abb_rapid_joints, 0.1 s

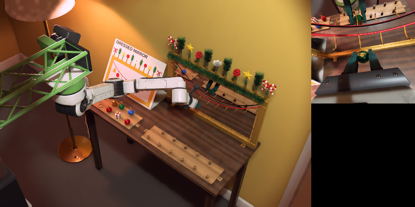R joints -22 60 77 84 -21 -73 121, 975 -202 165, 71 0 -71, 0 -100 0, 33. Torso joints 429. Base. Camera -277 -994 1545, 55 48 -69, 66 -76 0
MoveAbsJ [-21.8,60.2,76.6,84.0,-20.8,-73.3,121.0], vmax, fine, tool0;
g_MoveTo 32.9;
Set_torso [428.9];
Set_base [0.0,0.0,0.0];

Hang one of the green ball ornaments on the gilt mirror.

MoveAbsJ [-22.0,60.2,76.7,84.0,-20.8,-73.2,121.0], vmax, fine, tool0;
g_MoveTo 27.6;
